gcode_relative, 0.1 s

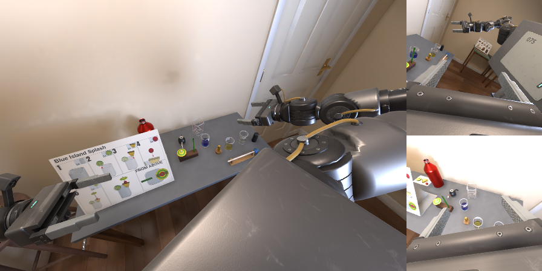R 332 -523 343, 87 2 -50, 14 -97 19, 110. L 357 51 389, -37 -93 -7, -88 33 34, 110. Base. Head -42 48. Camera 109 -54 718, 50 -46 -74, -67 -74 0

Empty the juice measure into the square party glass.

T1 G91 G1 X0.8 Y-1.1 Z-11.1 A0.5 B1.3 C-0.5 S110.0
